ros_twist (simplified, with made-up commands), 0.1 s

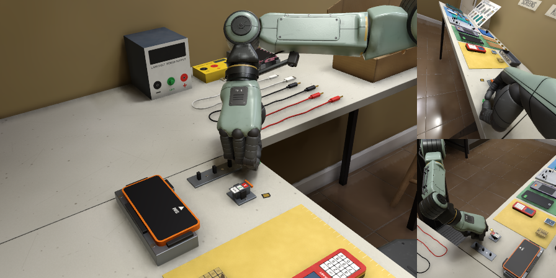R 548 -193 14, -7 10 -99, 68 73 2, 0, tips 22 44 129, 25 66 131, 8 52 83, -14 50 74. Camera 893 336 461, -36 -77 -52, -89 46 -6

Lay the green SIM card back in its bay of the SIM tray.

twist: {linear: {x: 0.043, y: 0.017, z: 0.044}, angular: {x: -0.05, y: 0.02, z: -0.51}}
gripper: {position: 0.000}
thumb: {thumb_x: 0.000, thumb_y: 0.000, thumb_z: 0.000}
index: {index_x: 0.000, index_y: 0.000, index_z: 0.000}
middle: {middle_x: 0.001, middle_y: 0.000, middle_z: 0.011}
ring: {ring_x: 0.000, ring_y: 0.000, ring_z: 0.000}
